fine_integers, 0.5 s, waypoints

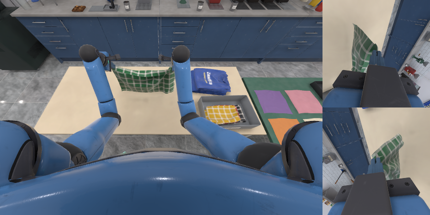R 651 -86 375, 59 -1 -81, -81 1 -59, 2. L 653 314 375, 59 0 -81, 81 0 59, 2. Base. Head 0 62. Camera 95 0 863, 47 0 -88, 0 -100 0
65076,-8587,37485,-18521,18696,-6110,238,65335,31445,37544,18619,18577,6081,190,0,0,0,18,10826

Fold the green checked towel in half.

65086,-8555,37466,-18524,18691,-6116,367,65343,31476,37536,18606,18582,6075,0,7,22,3,23,10826
